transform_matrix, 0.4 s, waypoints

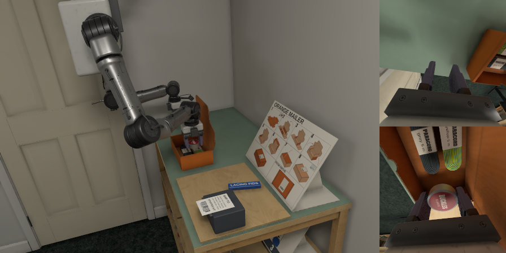R 345 -160 106, 0 1 -100, 100 2 0, 56. L 329 148 123, 0 0 -100, 2 -100 0, 32. Base. Camera 106 -1311 727, 18 89 -41, 97 -24 -10
right matrix: -0.020 1.000 0.000 0.345 1.000 0.020 0.006 -0.160 0.006 0.000 -1.000 0.106; gripper: 0.056
left matrix: 1.000 0.021 0.001 0.329 0.021 -1.000 0.003 0.148 0.001 -0.003 -1.000 0.123; gripper: 0.032
base: 0.000 0.000 0.000

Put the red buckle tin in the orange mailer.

right matrix: -0.011 1.000 0.001 0.345 1.000 0.011 0.005 -0.160 0.005 0.001 -1.000 0.041; gripper: 0.052
left matrix: 1.000 0.021 -0.002 0.330 0.021 -1.000 0.006 0.148 -0.002 -0.006 -1.000 0.124
